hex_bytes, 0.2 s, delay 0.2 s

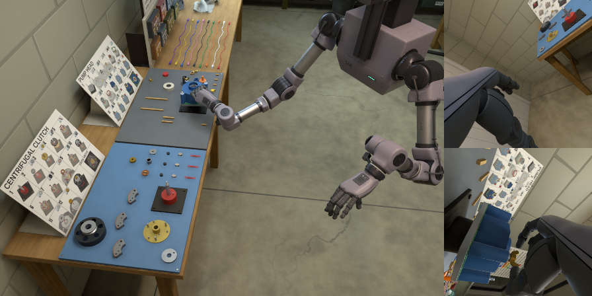R -95 1084 1501, -5 6 100, -95 -31 -3, 19, tips 15 23 109, 23 70 110, 5 44 71, -11 41 63, -27 39 57. L 395 988 725, -11 94 -31, 93 21 31, 96, tips 15 12 123, 26 -105 124, 5 -106 125, -16 -106 122, -40 -102 103. Base. Camera 1213, 0 70 71, 100 0 0

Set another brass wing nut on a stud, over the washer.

7668327F5800800800CD7800800800800800800800800800800800800800800800800800800800800800000800800800800800800800800800800800800800800800800800800
